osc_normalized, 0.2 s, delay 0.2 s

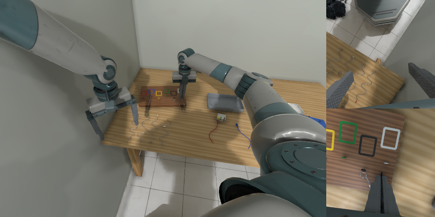R 666 -514 50, 1 0 -100, -49 -87 0, 2. L 515 -85 181, 0 0 -100, 0 100 0, 128. Camera 126 -47 639, 61 -37 -70, -52 -85 0

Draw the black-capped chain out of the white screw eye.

[0.018, 0.089, -0.032, -0.002, -0.001, -0.073, 1.00, 0.000, 0.000, 0.000, 0.000, 0.000, 0.000, -1.00]
